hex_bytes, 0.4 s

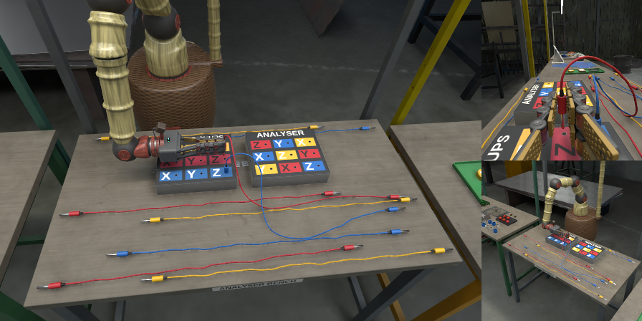R -46 689 677, 99 1 10, 10 0 -99, 13. Base. Camera 809, 2 75 66, 100 -3 0

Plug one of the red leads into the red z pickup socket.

7C180C81B80280A803FFF800800800
